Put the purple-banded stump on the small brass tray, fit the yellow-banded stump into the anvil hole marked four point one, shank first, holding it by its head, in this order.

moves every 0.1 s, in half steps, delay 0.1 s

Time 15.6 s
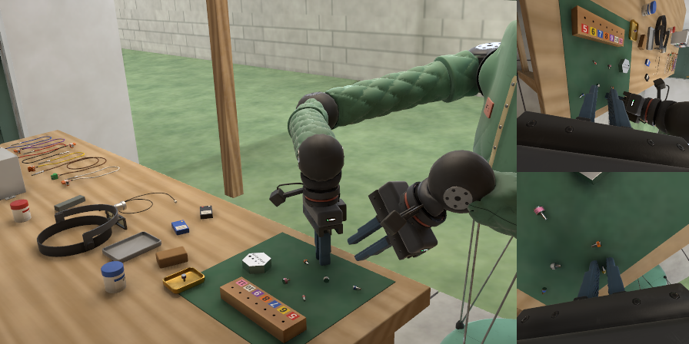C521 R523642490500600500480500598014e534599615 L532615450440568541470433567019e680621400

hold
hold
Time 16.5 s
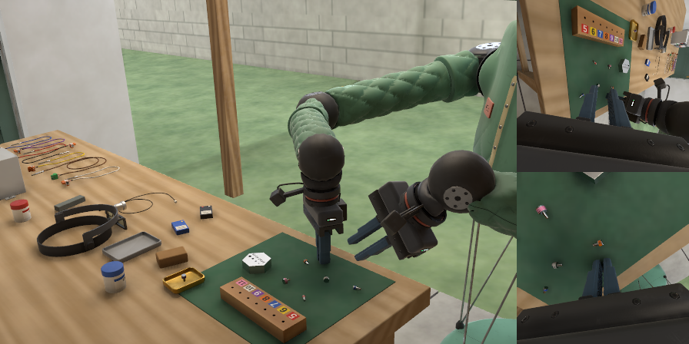C521 R523642489500600500480500598005e534599615 L532614450440568541470432567019e680621400

hold
hold
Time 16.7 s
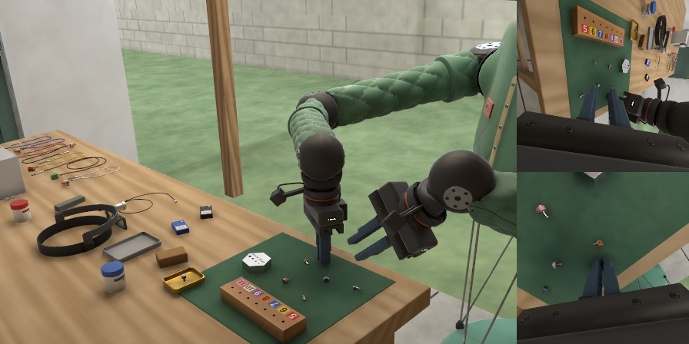C521 R523642490500600500480500598005e534599615 L532614450440568541470432567019e680621400

hold
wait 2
R502472502498502500500
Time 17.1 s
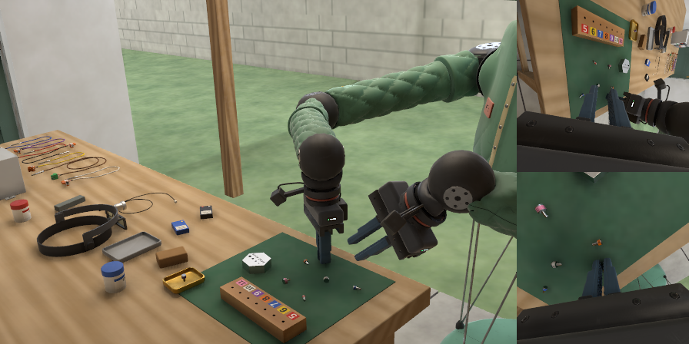C521 R523642490500600500480500598005e534599615 L532614450440568541470432567019e680621400

R500450502496504498500
R494448502490514495500
